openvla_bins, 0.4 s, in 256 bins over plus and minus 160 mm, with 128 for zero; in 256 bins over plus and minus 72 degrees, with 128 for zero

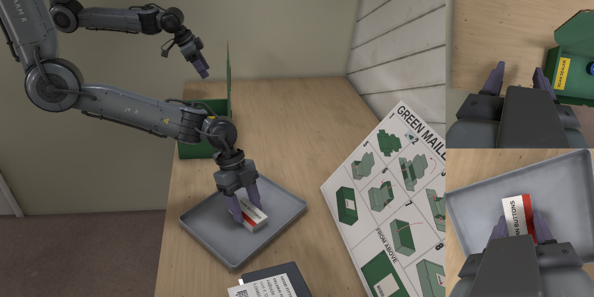R 61 155 818, 30 92 24, -79 38 -49, 49. L -67 -289 1226, 50 69 52, 1 60 -80, 57. Base. Camera 1455, -3 -80 -59

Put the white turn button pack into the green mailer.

125 96 114 128 127 127 106 128 128 128 128 128 128 155 128 128 128
